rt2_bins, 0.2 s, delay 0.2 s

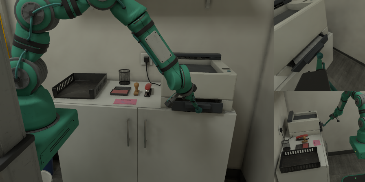R 392 -625 833, 59 -39 -70, -64 -76 -12, 40. Camera -534 -460 1266, 93 14 -35, 14 -99 0

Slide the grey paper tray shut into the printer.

0 137 128 128 128 128 128 0
